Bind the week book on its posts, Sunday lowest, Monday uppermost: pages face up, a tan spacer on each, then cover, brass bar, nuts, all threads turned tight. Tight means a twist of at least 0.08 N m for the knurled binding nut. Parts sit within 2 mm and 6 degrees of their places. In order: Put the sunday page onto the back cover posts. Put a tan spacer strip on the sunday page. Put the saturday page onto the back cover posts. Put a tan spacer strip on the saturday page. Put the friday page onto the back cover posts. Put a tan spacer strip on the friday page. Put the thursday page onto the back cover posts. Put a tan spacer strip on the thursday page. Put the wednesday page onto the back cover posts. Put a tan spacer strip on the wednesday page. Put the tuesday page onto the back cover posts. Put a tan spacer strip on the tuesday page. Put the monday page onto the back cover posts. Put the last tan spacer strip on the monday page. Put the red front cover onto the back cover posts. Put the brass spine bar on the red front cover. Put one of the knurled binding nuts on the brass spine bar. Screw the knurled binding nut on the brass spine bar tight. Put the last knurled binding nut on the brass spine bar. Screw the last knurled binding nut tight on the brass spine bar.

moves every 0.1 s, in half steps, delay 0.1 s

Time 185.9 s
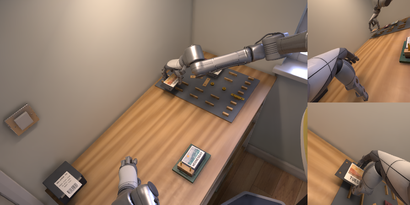C549 R509716477498600502421497562066t512509634i526592636m507592635r489545563e620659459 L466722354506594533524531408104t509510633i525388635m506387635r489387631e516661244

R520494387
R522494389
R523494387e505532468
R523496387499498499500e501530466
R522496389e497534462
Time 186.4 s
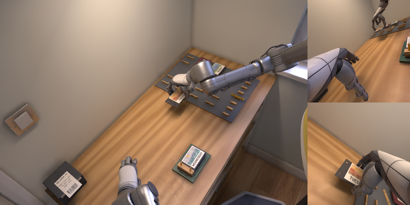C549 R516714444498600502421497561066t512509634i526592636m507592635r489545563e624668449 L466722354506594533524531408104t509510633i525388635m506387635r489387631e516661244

R522494389e494536456
R520494390e490536452
R520494390e487534449
R522496389e487536446
R522494389e485536443
